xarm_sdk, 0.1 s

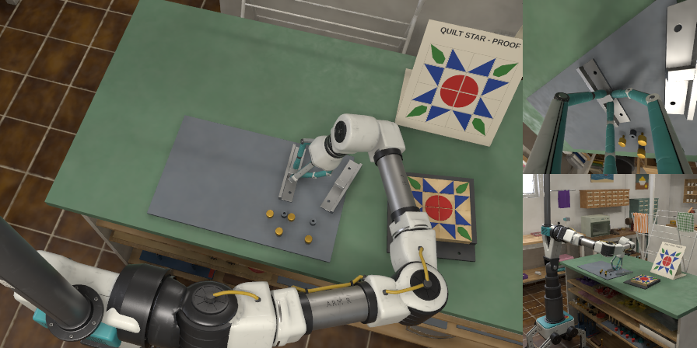R 510 -276 26, 0 37 -93, -87 -46 -19, 13, tips 0 -14 199, 10 5 198, -11 7 199. Base. Camera -82 -333 1333, 39 10 -91, 25 -97 0
arm.set_servo_cartesian([510.4, -276.2, 26.5, -168.6, 18.9, -58.5])
arm.set_gripper_position(64)
arm.move_thumb(0.0, -14.2, 198.8)
arm.move_index(9.8, 5.3, 198.4)
arm.move_middle(-11.1, 7.5, 198.9)
base.move(0.0, 0.0, 0.0)

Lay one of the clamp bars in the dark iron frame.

arm.set_servo_cartesian([510.7, -276.4, 31.5, -168.5, 18.9, -58.5])
arm.set_gripper_position(0)
arm.move_thumb(0.0, -5.2, 195.8)
arm.move_index(0.9, 0.7, 195.3)
arm.move_middle(-1.1, -0.5, 194.9)
base.move(0.0, 0.1, 0.0)
